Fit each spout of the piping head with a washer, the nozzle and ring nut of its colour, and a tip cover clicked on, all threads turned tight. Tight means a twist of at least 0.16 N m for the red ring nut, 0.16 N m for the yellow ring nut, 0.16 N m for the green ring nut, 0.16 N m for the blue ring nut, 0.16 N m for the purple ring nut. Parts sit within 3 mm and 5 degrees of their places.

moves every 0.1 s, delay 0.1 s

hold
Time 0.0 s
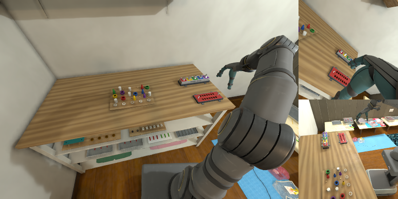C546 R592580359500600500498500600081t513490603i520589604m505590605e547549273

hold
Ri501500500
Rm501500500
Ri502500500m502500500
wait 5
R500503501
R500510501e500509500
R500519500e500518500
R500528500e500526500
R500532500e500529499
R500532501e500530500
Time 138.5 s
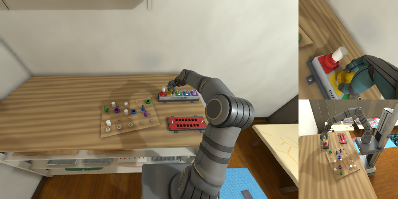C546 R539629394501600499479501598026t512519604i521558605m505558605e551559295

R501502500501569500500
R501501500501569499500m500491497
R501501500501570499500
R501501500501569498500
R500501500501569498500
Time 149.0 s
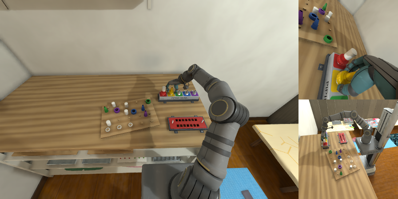C546 R539629394500600500416500554029t513518604i520560605m505560606e565573304

R500500500499524500500t501518495i499490497m500489496
R500500500499544500500
R500500500499560499500i499490498
R501501499500568499500i499491498
R501500499501571499500
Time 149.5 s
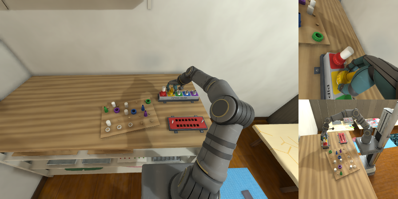C546 R539630394500600499439501579027t512519604i520558605m506559605e560566299

R501500499501572500500
R501499499501572500500
R501499500502572500500
R501499500502572499500t504517496
R502499500502573498500
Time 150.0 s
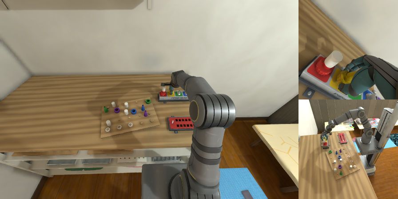C546 R539630394499600498527502596027t512519604i521558605m506560605e538558294

R502498500501573498500
R501498500500573497500
R500499500500571498500
R500499500500566498500t501516497i499494499m499493498
R500499499500549499500t501506499i500498499m500498499
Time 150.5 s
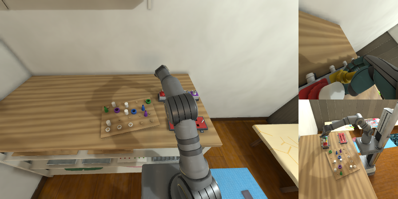C546 R540630394499600500594501534027t513518604i521557605m506558605e524569305

R500499499500526499500t501500500i500501500m500501500
R500499499500494500500t502499500i500502500m500501500
R500499499499466500500t502498500i500502500m500501500e504462473
R500499499499446500500t501498500i500503500m500502500
R500500499500435500500t500497500i500504500m500504500
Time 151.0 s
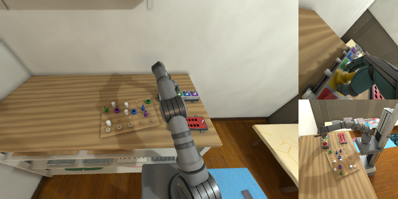C546 R540629394500600500600500506031t513515605i521559605m506560605e522577311

R499500499500430500500
R499500498500428500500
R499500498500428500500t499500500i500502500m500502500
R499500499501428501500
R500500500501429501500t499501500
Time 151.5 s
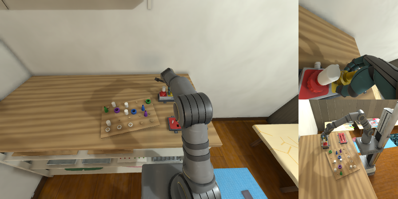C546 R540630394500600498558502581038t513513605i521563605m506564605e531560296

R501499501502429501500i499501500
R502497502502429501500
R502496502502429502500t500502500i499499500m500498500
R502495502502428503500t500505500i500496500m500495500
R502495502502429503500t500505500m500495500
